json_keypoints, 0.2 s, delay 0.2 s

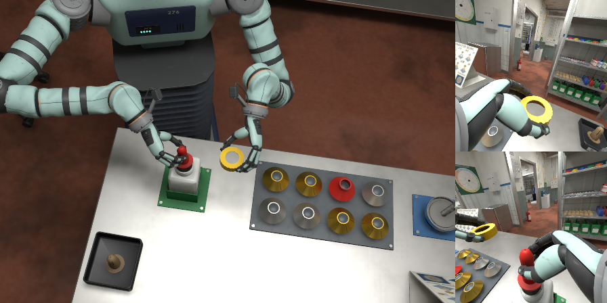R 489 10 1039, 13 79 -60, 99 -17 0, 17, tips 13 23 104, 18 51 105, 3 53 105. L 536 131 1077, 38 -73 -57, -89 -46 0, 53, tips 12 -6 105, 18 -71 105, 4 -73 105. Camera 1024 -19 2186, -41 12 -90, 15 99 5
{"right": {"points": [472.4, -83.9, 1111.1, 470.5, 13.5, 1038.7, 506.5, 7.4, 1038.8], "thumb": [13.0, 23.2, 103.7], "index": [18.2, 51.2, 104.6], "middle": [3.1, 53.5, 104.7]}, "left": {"points": [491.3, 218.4, 1146.2, 504.0, 114.3, 1077.3, 569.0, 147.8, 1077.5], "thumb": [12.1, -6.2, 104.6], "index": [17.6, -71.3, 105.3], "middle": [3.6, -72.5, 105.2]}}

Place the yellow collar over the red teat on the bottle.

{"right": {"points": [475.1, -84.9, 1092.2, 480.5, 11.2, 1019.7, 502.0, 7.6, 1019.8], "thumb": [13.7, 31.1, 101.7], "index": [17.8, 46.2, 103.0], "middle": [3.2, 51.5, 103.6]}, "left": {"points": [491.5, 218.5, 1145.9, 510.9, 117.8, 1077.1, 562.6, 144.5, 1077.3], "thumb": [15.1, -32.2, 100.6], "index": [17.2, -54.5, 103.2], "middle": [4.3, -62.5, 104.1]}}
